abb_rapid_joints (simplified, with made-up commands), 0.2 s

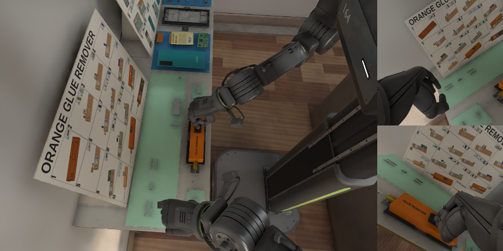R joints -12 11 -41 111 -24 -66 53, 347 -23 51, 2 12 -99, 100 -7 1, 0, tips 18 37 68, 15 39 104, 5 37 62, -9 34 56, -19 32 51. L joints -13 51 -22 127 19 -55 51, 382 219 128, 0 -20 -98, -100 0 0, 6, tips 15 -26 90, 15 -53 91, 5 -37 62, -9 -33 55, -18 -33 50. Torso joints 920. Base. Camera 369 298 687, 1 -45 -89, -100 -6 2
T_ROB_R: MoveAbsJ [-11.6,10.5,-41.3,111.2,-24.1,-65.8,53.0], v10, fine, tool0;
T_ROB_R: g_MoveTo 0.0;
T_ROB_R: Set_thumb [17.7,37.1,67.7];
T_ROB_R: Set_index [14.7,38.9,104.1];
T_ROB_R: Set_middle [4.8,36.5,62.4];
T_ROB_R: Set_ring [-8.7,34.0,55.8];
T_ROB_R: Set_little [-19.0,32.1,50.6];
T_ROB_L: MoveAbsJ [-12.7,51.3,-21.5,127.1,19.5,-54.6,51.1], v10, fine, tool0;
T_ROB_L: g_MoveTo 6.3;
T_ROB_L: Set_thumb [14.6,-26.1,90.3];
T_ROB_L: Set_index [14.9,-53.3,91.3];
T_ROB_L: Set_middle [5.4,-36.6,62.3];
T_ROB_L: Set_ring [-8.6,-33.3,55.1];
T_ROB_L: Set_little [-17.7,-32.5,49.8];
Set_torso [920.5];
Set_base [0.0,0.0,0.0];

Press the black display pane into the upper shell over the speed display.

T_ROB_R: MoveAbsJ [-11.5,10.4,-41.3,109.6,-24.2,-64.9,53.4], v40, fine, tool0;
T_ROB_R: Set_thumb [17.8,36.6,67.6];
T_ROB_R: Set_index [13.8,42.6,105.7];
T_ROB_R: Set_middle [4.8,36.5,62.3];
T_ROB_R: Set_ring [-8.4,34.0,56.2];
T_ROB_R: Set_little [-19.0,32.1,50.5];
T_ROB_L: MoveAbsJ [-12.6,51.4,-21.5,127.1,19.6,-54.7,51.0], v10, fine, tool0;
T_ROB_L: g_MoveTo 6.5;
T_ROB_L: Set_thumb [14.7,-26.1,90.3];
T_ROB_L: Set_index [14.8,-53.2,91.3];
T_ROB_L: Set_middle [5.4,-36.7,61.8];
T_ROB_L: Set_ring [-8.7,-33.3,55.3];
T_ROB_L: Set_little [-17.4,-32.6,49.8];
